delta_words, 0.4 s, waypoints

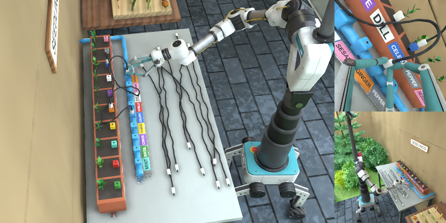R -205 1425 1401, -92 34 -19, -34 -45 83, 10, tips 0 -12 197, -6 8 194, -10 5 197. Base. Camera 2294, 0 78 62, 100 0 0

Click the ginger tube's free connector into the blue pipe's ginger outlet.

R down 19 away 1 tipaway 0 open 71t500546474i461466464m557468457 B500500500
